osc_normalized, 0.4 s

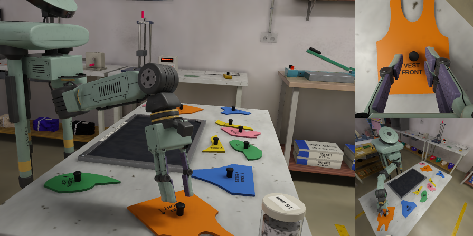R 830 -477 57, 30 -25 -92, -64 -76 0, 39. Base. Camera 999 -1068 387, -28 92 -26, 95 30 4

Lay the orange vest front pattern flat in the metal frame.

[0.033, -0.025, -0.119, 0.000, 0.000, 0.000, 0.47, 0.000, 0.000, 0.000]
